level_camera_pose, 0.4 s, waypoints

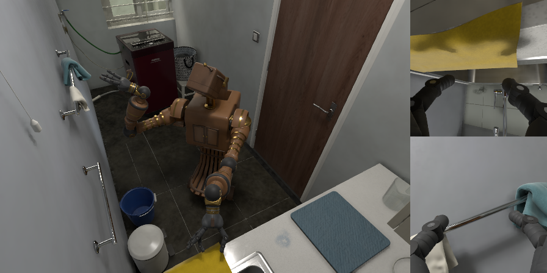R -574 632 1203, -86 -50 -9, -28 30 91, 80, tips 0 -50 145, 23 101 130, 0 48 147, -23 100 132. L 22 1028 422, -2 63 -77, 100 0 -3, 62, tips 0 41 145, 23 -103 129, 0 -39 147, -23 -101 131. Camera 1998, -1 67 74, 100 1 0
R357658551414450491472530591080t500500500i500500500m500500500r500500500 L506757355498563423600500497062t500500500i500500500m500500500r500500500

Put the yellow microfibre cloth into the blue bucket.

R372658527433447448436506577080t500499500i500501499r500504496 L506760353499562422600500499062r500497497
